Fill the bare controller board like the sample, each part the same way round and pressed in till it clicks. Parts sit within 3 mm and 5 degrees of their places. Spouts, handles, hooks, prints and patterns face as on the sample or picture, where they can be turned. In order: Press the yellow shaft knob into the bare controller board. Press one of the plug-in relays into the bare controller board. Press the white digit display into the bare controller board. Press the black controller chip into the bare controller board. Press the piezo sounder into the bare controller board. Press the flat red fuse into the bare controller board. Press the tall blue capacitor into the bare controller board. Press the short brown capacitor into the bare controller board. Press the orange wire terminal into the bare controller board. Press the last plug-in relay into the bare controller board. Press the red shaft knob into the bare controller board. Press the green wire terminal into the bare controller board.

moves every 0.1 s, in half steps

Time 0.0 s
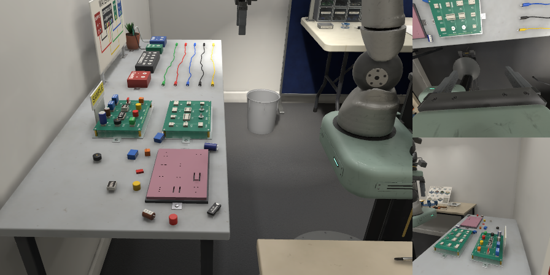C530 R527574534500600500502500600110e593490478

hold
B505500500
B518500500
B530500500
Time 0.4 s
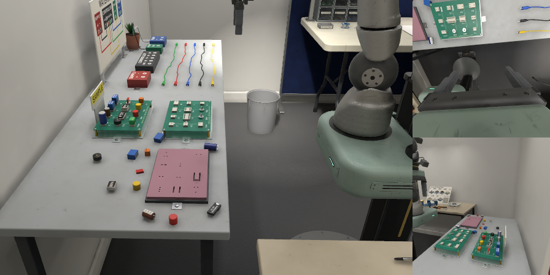C530 R522574535500600500502500600110e590490478

B532500500
B522500500
hold
hold
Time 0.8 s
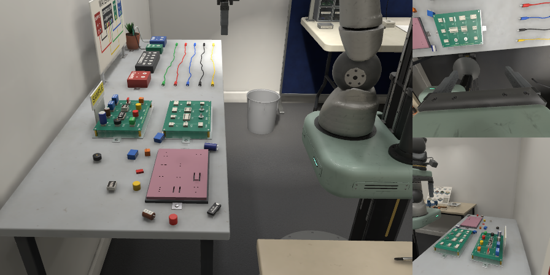C530 R514574535500600500502500600110e580490478

hold
hold
hold
hold
R487510473500500500460
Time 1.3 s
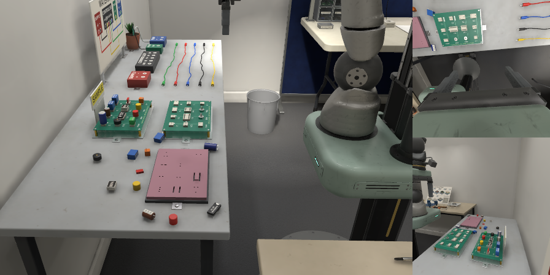C530 R514574535500600500502500600110e580490478

R471522445500500500460
R457532418500500500460
R449540404500500500460
R445544395500500500474
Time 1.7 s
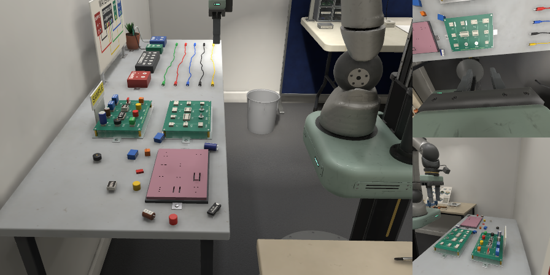C530 R506580518500600500502500600029e579490475

R445548393
R445548395
R446550397
R446554397
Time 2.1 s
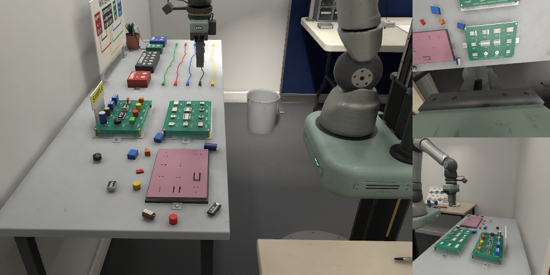C530 R494591495500600500502500600029e571492473

R446554397
R446554397
R447556399
R445556399
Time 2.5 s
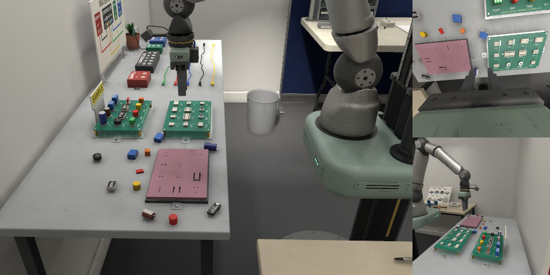C530 R482604472500600500502500600029e558496468

R445558399
R447558399
R448560401
R448562402
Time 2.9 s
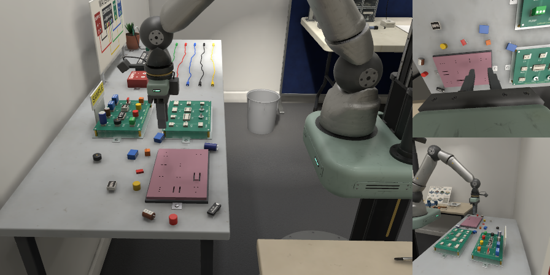C530 R470617450501600500502500600029e543505460

R448564402
R451564403
R454562411
R463552431
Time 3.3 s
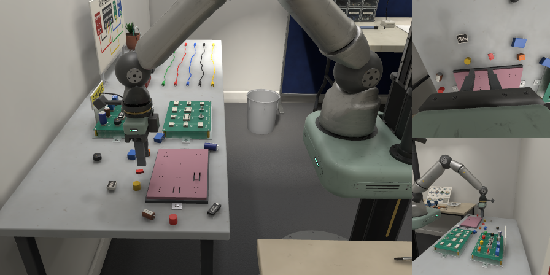C530 R459631429501600500502500600029e530519449

R474540452
R486520476
R495506493
hold
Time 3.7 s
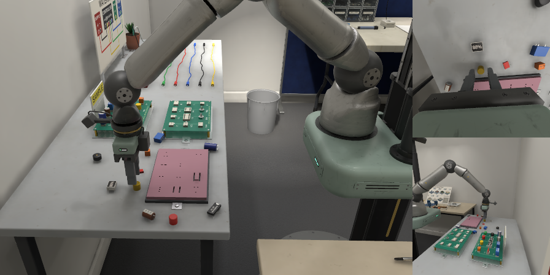C530 R456636422500600500502500600029e526525445

hold
R504498498
R506496498
R506498498
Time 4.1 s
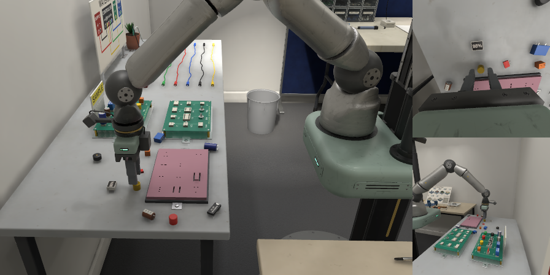C530 R456636422500600500502500600029e526524445

R504502498
hold
hold
hold
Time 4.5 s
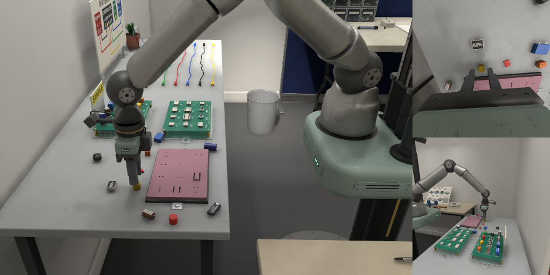C530 R457636422500600500502500600029e526524445

R500512500
R500524500
R500528500
R500522500
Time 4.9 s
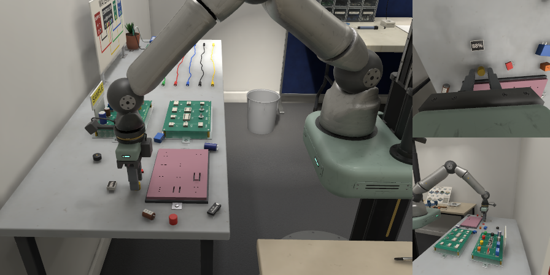C530 R457641422500600500502500600029e525526444

R500512500
hold
hold
R500500500500500500471
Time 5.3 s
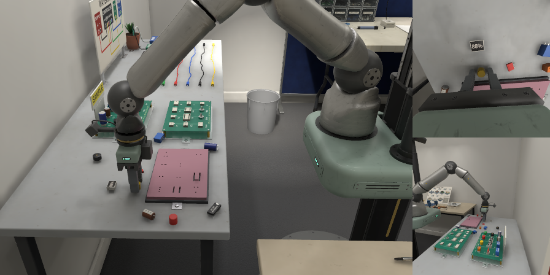C530 R457642422500600500502500600027e524527444

hold
hold
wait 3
R505486513500498500500
R512472530
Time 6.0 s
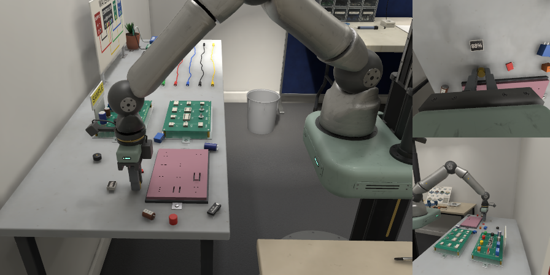C530 R457641423500600500502500600018e525526445

R525464559500496500500
R534466586500494500500
R541468604500492500500
R546474611499490498500
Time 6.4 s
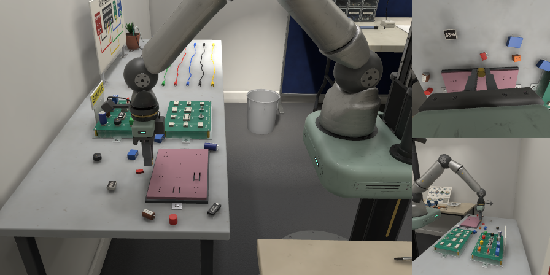C530 R464633440500600500498500600018e532515455

R548478614501490497500
R547480617502492499500
R546484615500492500500
R548488614500490500500
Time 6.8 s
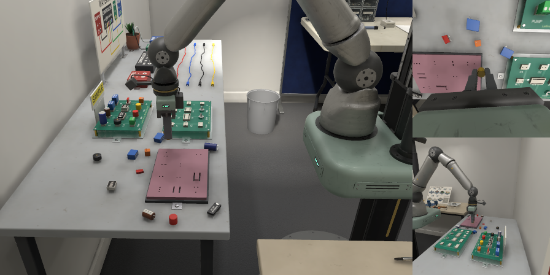C530 R474629466500600500491500600017e540507468

R548490614500490500500
R547490617502492499500
R547494617502492499500
R546498615500490500500
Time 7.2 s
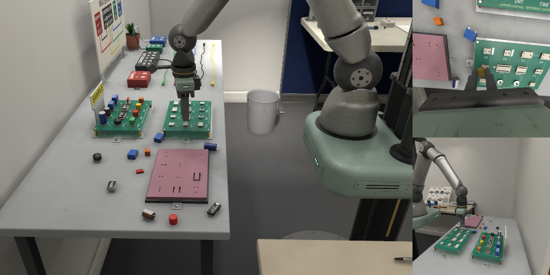C530 R485627491500600500483500599017e547503479

R545502613500490500500
R544506605501492497500
R533510579502494499500
R521512554
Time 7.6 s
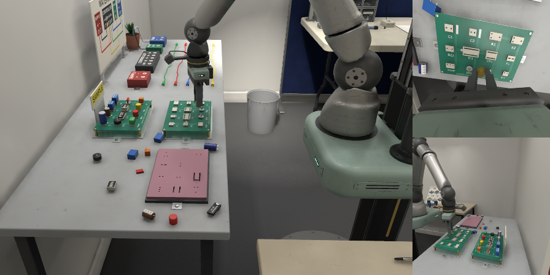C530 R494628513500600500477500597017e551503489

R511508526500498500500
hold
R500500500
hold
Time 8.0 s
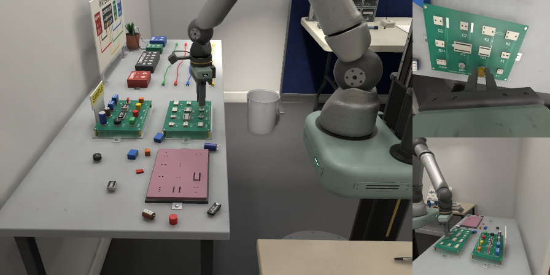C530 R495629517500600500476500597017e551503491

hold
R500502500
R502504499
R502504499
R500504500
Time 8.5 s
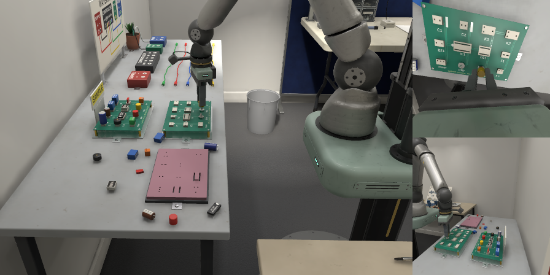C530 R496630517500600500476500597017e550504491

R500504500
R500504500
R502504499
R500504500
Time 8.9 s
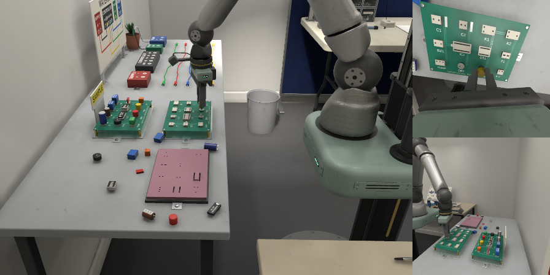C530 R496631517500600500476500597017e550504491

R500504500
hold
hold
hold
R500506500
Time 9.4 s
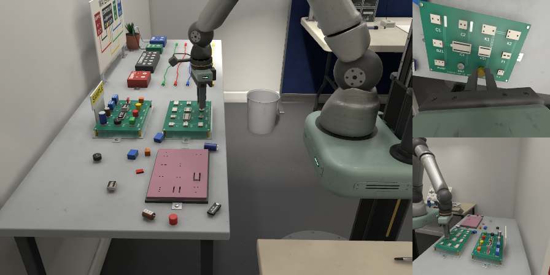C530 R496631517500600500476500597017e550504492

R500510500
R500514500
R500512500
R500516500
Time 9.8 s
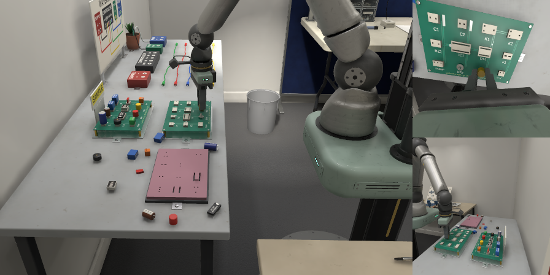C530 R496633517500600500476500597017e549505492

R498520501
hold
hold
R500514500
R500508500
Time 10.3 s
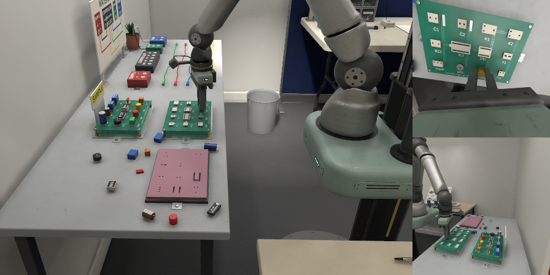C530 R496633517500600500476500597017e549505492

R500502500
R498500501
hold
hold
R498498501501500502522
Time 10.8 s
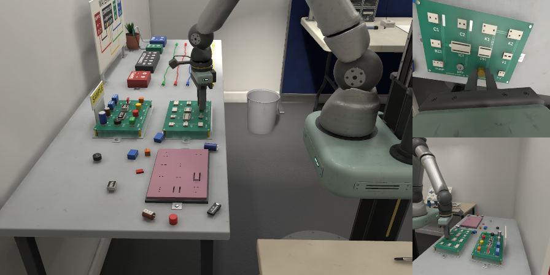C530 R496633517500600500476500597017e549505492

hold
R500500500
hold
hold
hold
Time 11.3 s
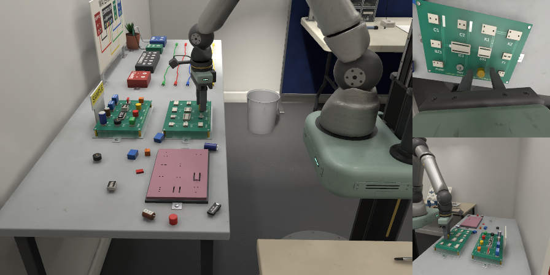C530 R495633517499600500476500597039e549505492

R498486494500502500500
R492472486500502504500
R475468467501506513500
R459474448503510518500
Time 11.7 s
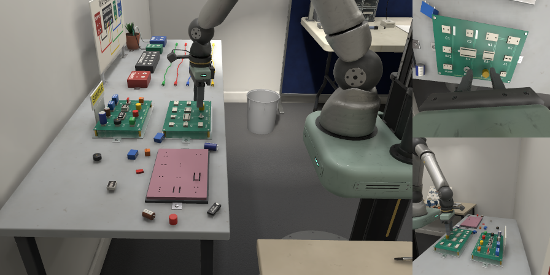C530 R492627512493600501480498598039e552502489

R443482426504514526500
R435492417502516532500
R431500414501518534500
R431504412501518534500
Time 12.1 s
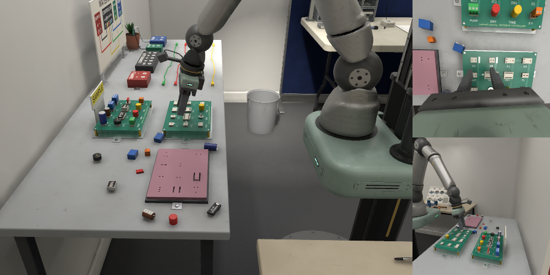C530 R477626494471595505494493600039e552500479

R431506412499516535500
R431510412499516535500
R431514414498516536500
R433518411497514534500
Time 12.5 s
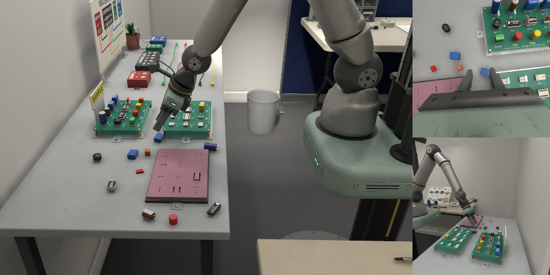C530 R462628474448585509508494600039e545503464

R435524417497514534500
R438526420496512532500
R453526439497508525500
R466522460499506518500e473534466
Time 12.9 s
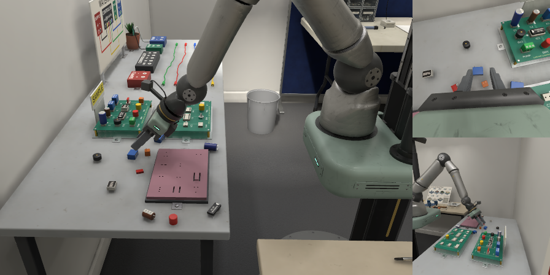C530 R450634459432572512516499599039e537513446

R483514479e484518487
R496504495499500503500e495506498
Re498500501
hold
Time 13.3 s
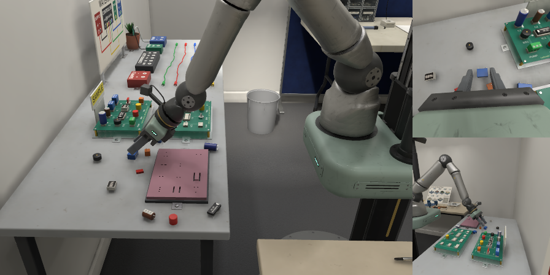C530 R449635457430571512517500599039e535515445

R500504500
R496512502500502500500
R493522503
R494526502500502500500
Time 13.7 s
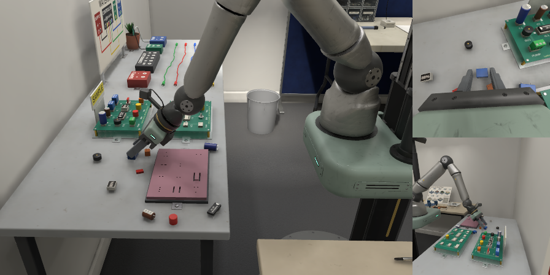C530 R448638458430571513518500598039e533517444

R499526503
R500516500
hold
R500500500
hold
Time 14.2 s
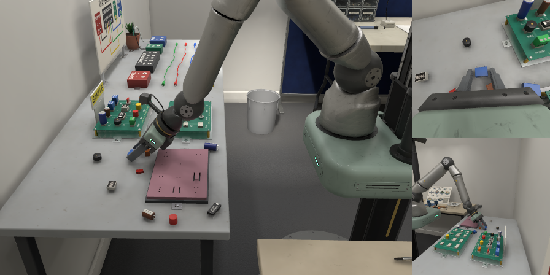C530 R448641458431571513519500598039e531519444

R500500500500500500461
hold
hold
hold
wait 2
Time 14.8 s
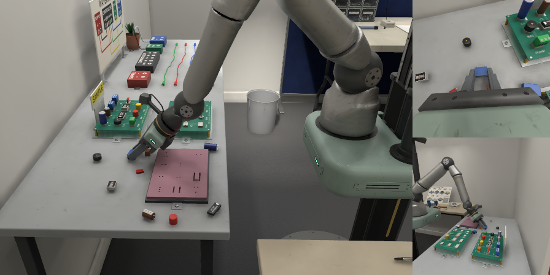C530 R448641458431571513519500598028e531519444

R505490513501500491500
R512478528500500478500
R517470547497498467500
R523470560496498454500
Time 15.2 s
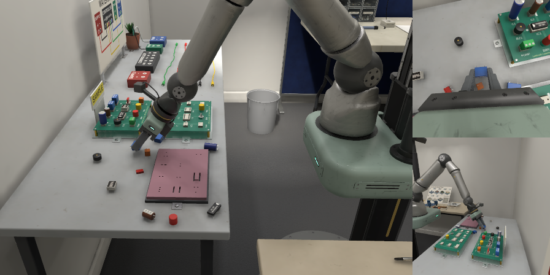C530 R451636465445583512518498598028e534514449

R529472568495498448500
R531476569497496447500
R530480572497496445500
R529482570495496446500
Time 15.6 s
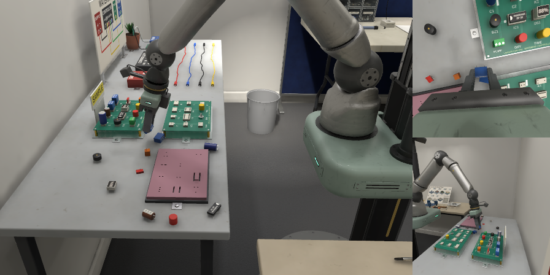C530 R457631481482598508513494599028e534512458

R529484570495496446500
R531488569495496446500
R531490569495496446500
R532490571494496444500
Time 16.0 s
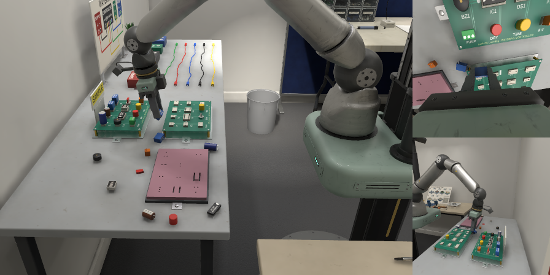C530 R464628496522597504507494600028e525521468

R531494569492498445500
R530498568493498447500
R530502568492498449500
R528508562493498451500
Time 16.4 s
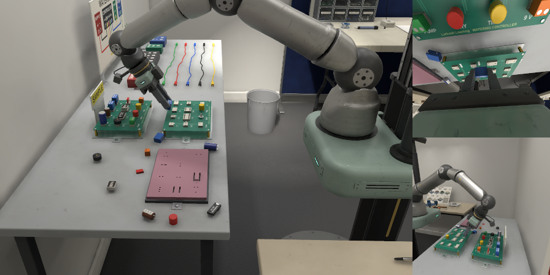C530 R470627511558582499504498600028e513539478

R523512549495498461500
R515514531496498474500
R509508516
R502504504500500496500
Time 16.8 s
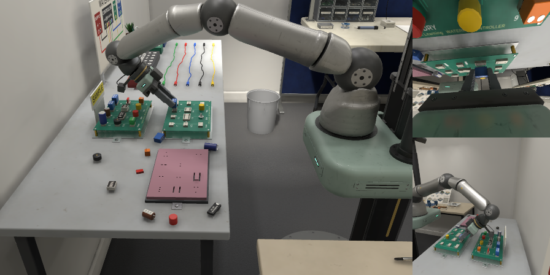C530 R473629517570571498503500600028e508553485

hold
R500502500
hold
hold
R500504500498498501500
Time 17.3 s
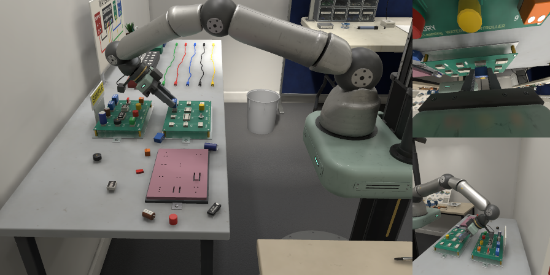C530 R473630517571571498503499600028e508553485

R502506499
R500506500
R500504500
R500506500
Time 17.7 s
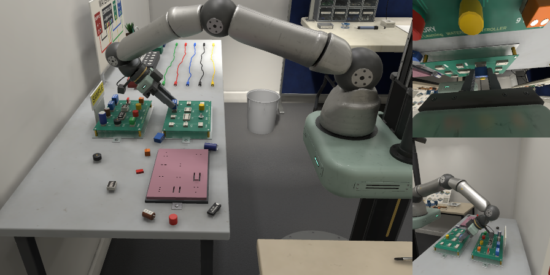C530 R473630517571571498502500600028e508554485

R500508500
hold
hold
R500512500
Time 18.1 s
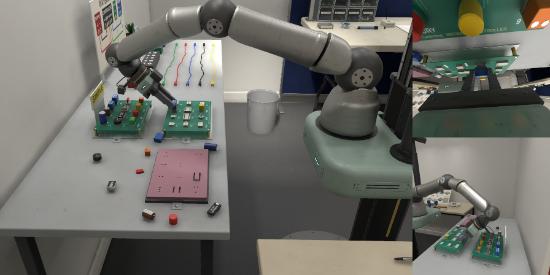C530 R473631517571571498502500600028e508554485

R500516500
R500522500499500503500
R500526500500500504500
R500530500
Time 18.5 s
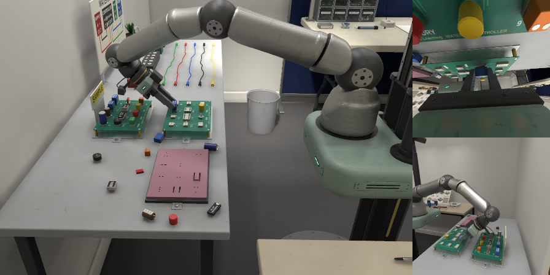C530 R473631517571571498502501600028e508555486

R500532500500500506500
R500530500
R500532500
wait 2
R500520500499500503500
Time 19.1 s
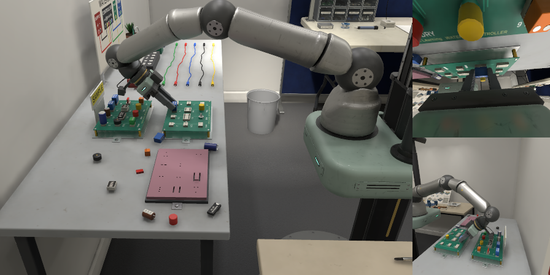C530 R473632517571571498503500600028e508555485

R500510500
R500504500
R500500500498500501500
R500498500
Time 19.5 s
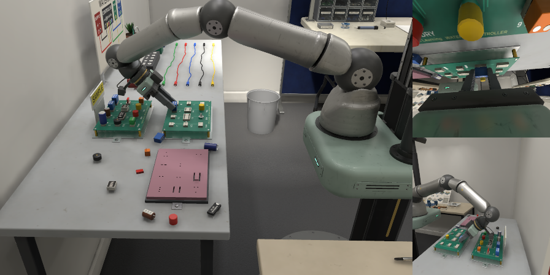C530 R473632517571571498503500600028e508555485

hold
hold
R500498500500500500510
R500498500500500500508
hold
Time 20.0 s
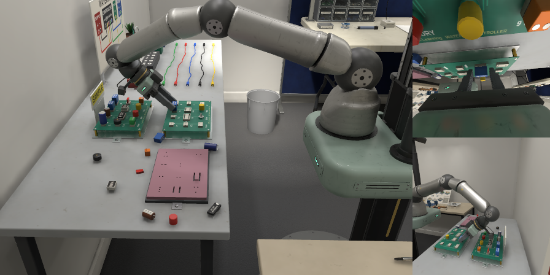C530 R473632517571571498503500600035e508554485

hold
hold
hold
R500484500e501494491
R498468496
